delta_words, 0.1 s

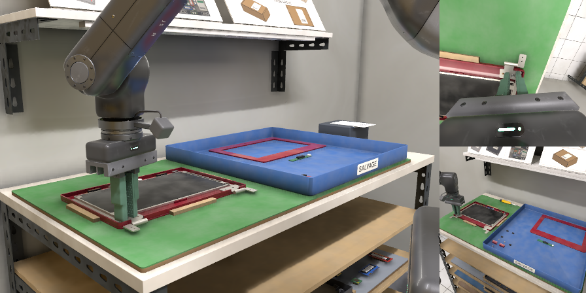R -152 235 647, 0 100 0, -51 0 -86, 13. Base. Camera 1064, 0 20 98, 100 0 0

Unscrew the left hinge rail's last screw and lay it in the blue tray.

R up 6 cw 26 B500500500
